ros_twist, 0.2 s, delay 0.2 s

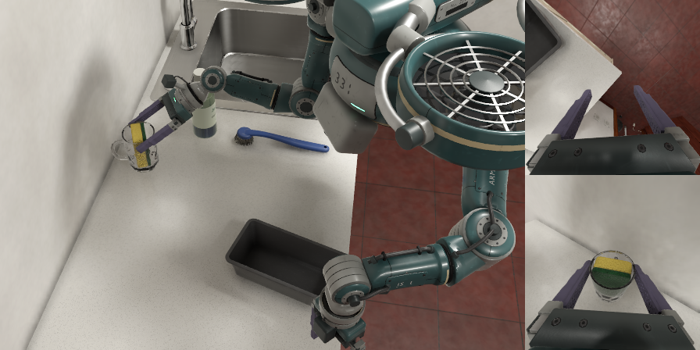R 409 -409 126, 83 -22 -51, -25 -97 0, 76. L 397 295 157, 0 0 -100, 0 100 0, 80. Camera 779 620 1144, -39 -55 -74, -81 58 0

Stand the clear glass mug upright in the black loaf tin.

right_twist: {linear: {x: 0.001, y: -0.001, z: 0.026}, angular: {x: 0.00, y: 0.00, z: 0.00}}
right_gripper: {position: 0.066}
left_twist: {linear: {x: 0.000, y: 0.000, z: 0.000}, angular: {x: 0.00, y: 0.00, z: 0.00}}
left_gripper: {position: 0.080}
